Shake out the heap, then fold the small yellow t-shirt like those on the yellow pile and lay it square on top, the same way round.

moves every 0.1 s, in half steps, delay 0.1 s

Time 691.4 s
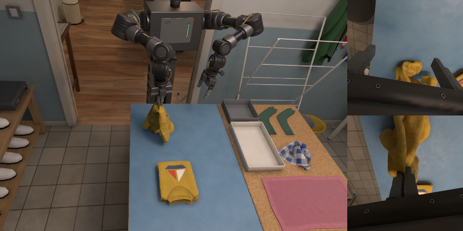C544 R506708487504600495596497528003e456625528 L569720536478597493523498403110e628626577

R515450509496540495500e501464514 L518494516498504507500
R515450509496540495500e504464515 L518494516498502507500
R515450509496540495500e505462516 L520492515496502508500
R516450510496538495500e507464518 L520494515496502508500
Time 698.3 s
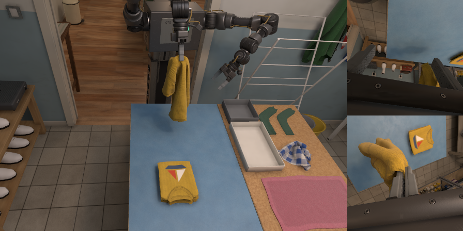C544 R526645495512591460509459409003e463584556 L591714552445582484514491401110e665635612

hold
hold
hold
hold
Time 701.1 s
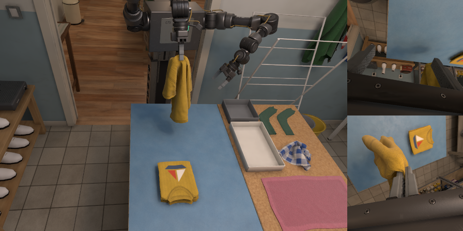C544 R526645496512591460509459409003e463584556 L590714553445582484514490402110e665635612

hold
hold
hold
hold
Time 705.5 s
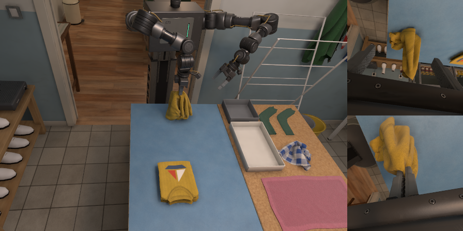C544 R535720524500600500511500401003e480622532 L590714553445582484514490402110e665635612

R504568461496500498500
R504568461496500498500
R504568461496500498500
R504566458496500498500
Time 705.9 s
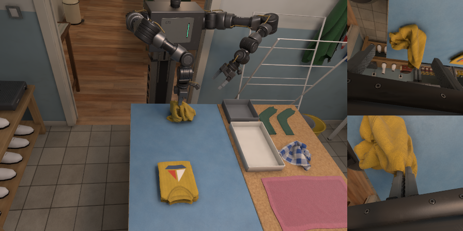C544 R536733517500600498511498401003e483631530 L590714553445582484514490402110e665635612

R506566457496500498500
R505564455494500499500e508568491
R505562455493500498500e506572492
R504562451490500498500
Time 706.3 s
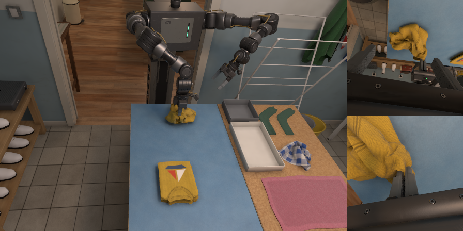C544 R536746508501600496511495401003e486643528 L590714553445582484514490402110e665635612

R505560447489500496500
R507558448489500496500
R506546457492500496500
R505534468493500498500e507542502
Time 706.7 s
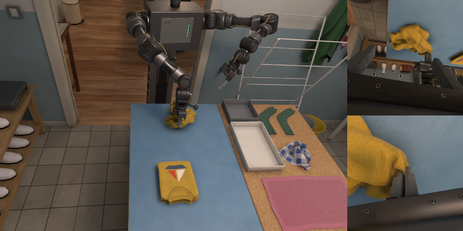C544 R537758498503599490511489401003e488655528 L590714553445582484514490402110e665635612

R502518480e500532500
hold
hold
hold
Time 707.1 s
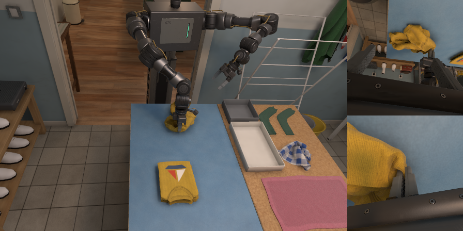C544 R538763494504599487511486402003e489661528 L590714553445582484514490402110e665635612

hold
R500498500500500500519
hold
hold
hold
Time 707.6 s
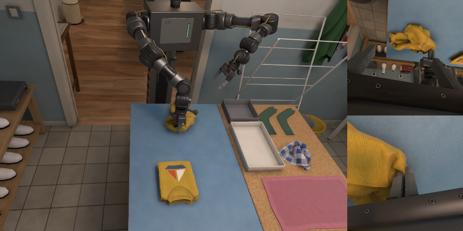C544 R538762494504599487511486402007e489661528 L590714553445582484514490402110e665635612

hold
hold
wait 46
R500484500 L495504494500500497500
R498466501 L488508489502500493500
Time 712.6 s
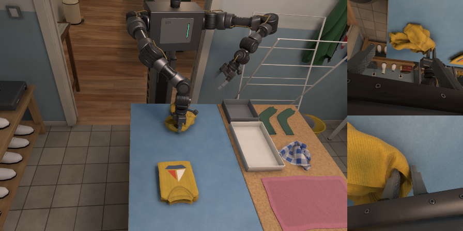C544 R538762494504599487511486402022e489661528 L590714553445582484514490402110e665635612

R497440500503500500500 L481514480503500487500
R496428501504500502503 L474518475505500483500
R494426499506500501500 L472520472505500481500
R493434501506500501510 L472520472505500481494
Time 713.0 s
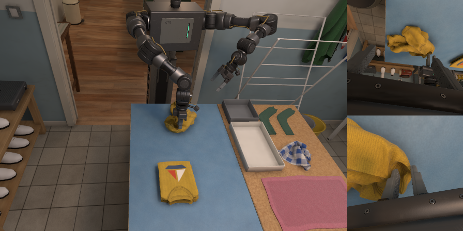C544 R538753494503599488511487401022e487654527 L587716549451586485514491401110e660634604

R487446500504500502500 L474520472505500481500
R484454503504500502509e487460500 L473520473506500482486
R473460504507500502500 L472520472505500483500
R460462504507500502508 L472522472505498483492
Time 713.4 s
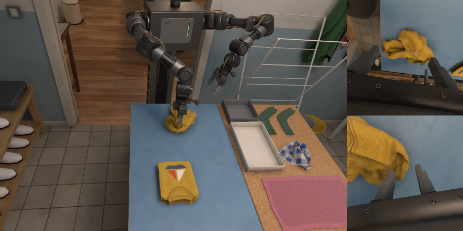C544 R536742494503600491511490401041e484646527 L582720544462592489512493401096e649631592

R445466509507500502500 L472522472505500483500
R436468511506500501508 L472520472505500483493
R428470512506500501500 L472518472503500485500e432492455
R419476514507500502508 L473518473503500485493
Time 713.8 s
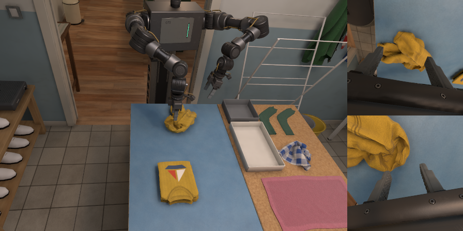C544 R526735496502600495511495401057e475640526 L577724538472596492512495401081e638630582

R410480516 L473518473503500485500
R407484516505500503504e416476501 L474518475505500483496
R418490513504500502500e427484502 L477516478504500486500
R436496511504500502500e447486505 L482512484502500490500
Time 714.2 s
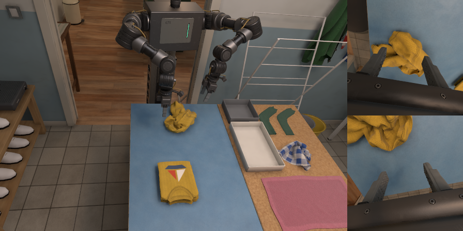C544 R510730499501600498511498401069e459635525 L571728533482598495512497401070e624630574

R464500506e468496502
R488500504
R501498502 L504500499
hold
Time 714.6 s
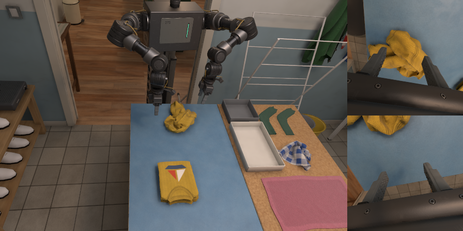C544 R501730500500600500511500401069e452634526 L569730531487599496511497401070e619630571

hold
R500504500502508499500 L494502499500496500500
R503508503503516497496 L492506496498490501495
R508514506503526497500 L487510493500484503500
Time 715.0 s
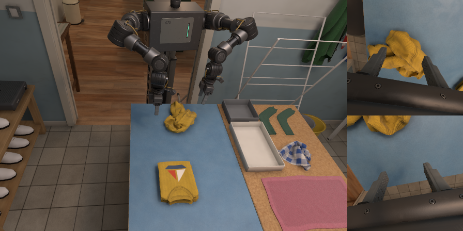C544 R501730500500600500510500400069e452634526 L569730530486599496512497401070e619630571

R512518508506534498493 L484512490498478504491
R515522509506540498500 L481514490499476506500
R512520508506540495497 L480514491497476505496
R512520508505540496500 L480514491498478504500
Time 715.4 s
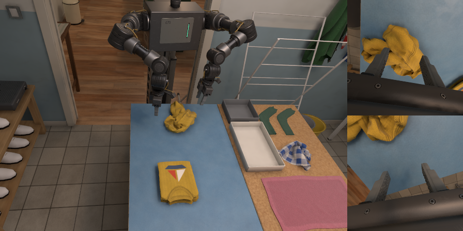C544 R503733501502600503489503401062e452638525 L566732529485599493525497403061e618634569

R512520508505540496497 L478512489497478505497
R513520510506540498500 L478514489499476506500
R512520508506540495497 L481516490497476505496
R512520508506540495500e496520498 L481514490498476504500
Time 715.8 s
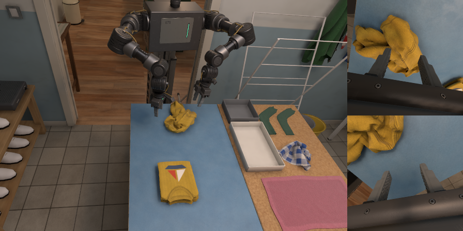C544 R505737503506600506463507408056e451643524 L562735527483598489540497408054e617638568

R512520508505540496497 L480514491497476505497
R512520508506540498500 L478512489497476505500
R512520508506540498497 L482514491497478505496
R512520508506540495500 L483514488498478504500
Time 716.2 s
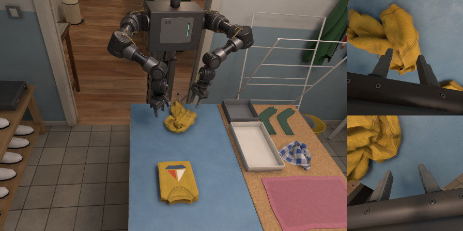C544 R508741504510599507439512421050e450648523 L558738525482597484555497416047e616642567

R512520508506538495497 L481514490499476506496e487516493
R511520507505538496500 L478514489499476506500e484514493
R513520507505540496497 L480514491497476505497
R513520507505540496500 L481512490497476505500
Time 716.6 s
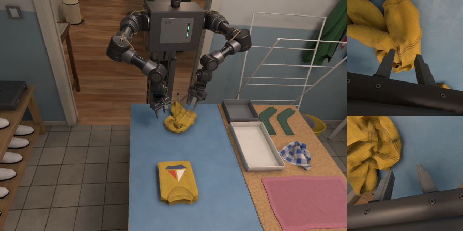C544 R510745506514599508421516441044e448653523 L554740523481596481567498426039e614645566

R513520507505540496500 L482512491497478505500
R511516507505532496500 L485512491498482504500
R507512505503524497500 L489510493500486503500
hold
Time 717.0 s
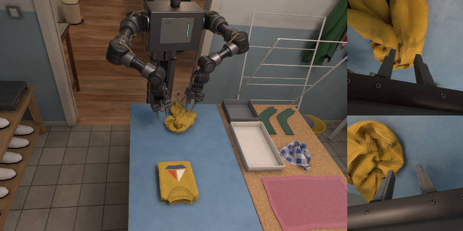C544 R513749507518598507409520463041e447658523 L551743521481595476577499436036e612649565

R501502502502506499500 L497500500500496500497
L500500500500500500497
R500500500500500500500
L500500500
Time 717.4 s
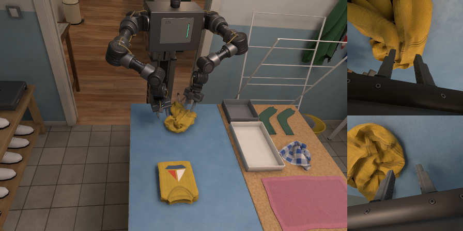C544 R513750508520598507407521469041e446660524 L550744520482595476580500440034e611650564

hold
hold
R503506500 L500504500
R506516501 L499510498
R506528501 L496518495
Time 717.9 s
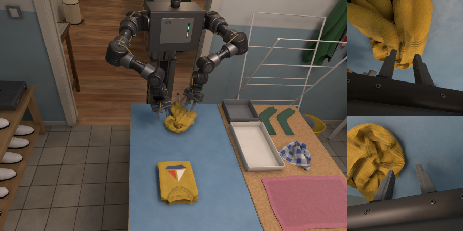C544 R513750507520598507407521469041e446660524 L550744520482595476579500439033e611650564

R507536499e513518500 L497522493498500501500
R508540501e516518500 L497524493
R511538501 L497524493
R510538502 L495524494
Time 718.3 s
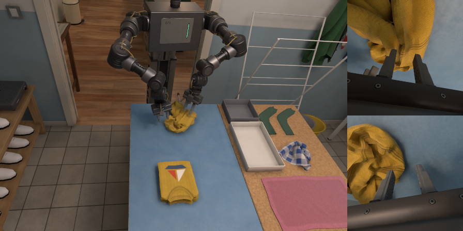C544 R514757507520598507407521469041e449663523 L549748519481595476579500439033e610653564

R507538502 L495526494
R506532501 L495520494
R506524501 L496516495
R504512499
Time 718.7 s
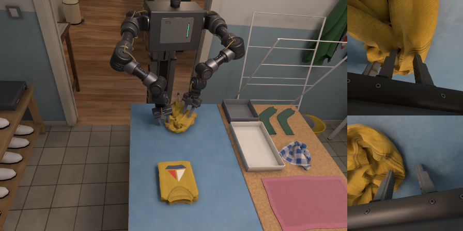C544 R516764508519598507407521469041e452668524 L549752517481595476579500439033e608657563

L500502500
hold
R498500501
hold
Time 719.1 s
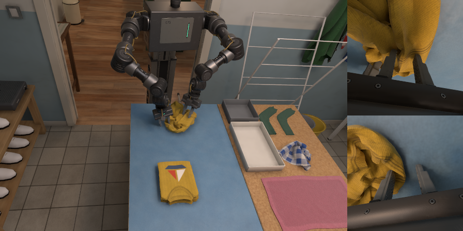C544 R517765507520598507407521469041e452669524 L548753517481595475579500439033e607658563

hold
R500500500500500500490 L500500500499500498493
hold
hold
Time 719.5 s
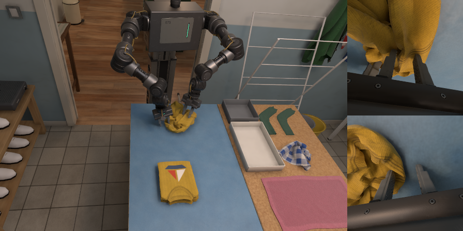C544 R516765507520598507407521469041e452669524 L548754517481595475579500439031e607658563

hold
R501500502500500500493 L500500500500500500493
hold
hold
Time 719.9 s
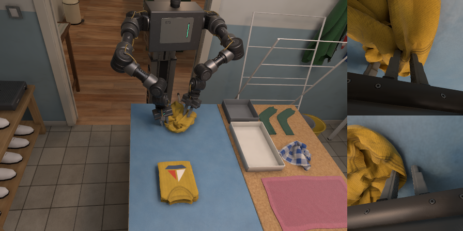C544 R516765507520598507407521469024e452669524 L548754517482595475579499439019e607658563

hold
R500500500500500500491 L500498500500500500493
hold
hold
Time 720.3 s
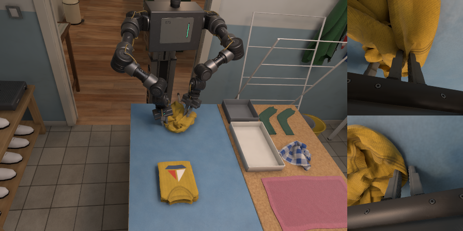C544 R516766508520598507407521469015e452669524 L548753517482595475579499439012e607658563

hold
R500498500500500500494 L501500502500500500496
hold
R500498500500500500497
L500500500
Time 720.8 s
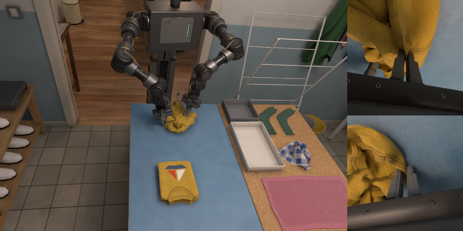C544 R517765508520598507407521469009e452669524 L548753517482595475579499439006e607658563

R498500501500500500506
hold
hold
hold
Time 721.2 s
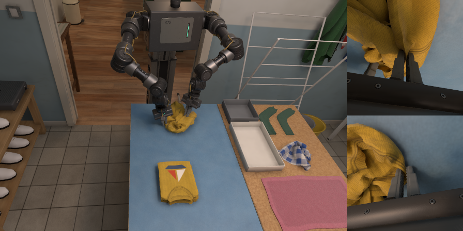C544 R516765508520598507407521469008e452669524 L548753517482595475579499439006e607658563

R500500500500500500495 L500500500500500500495
hold
hold
hold
hold
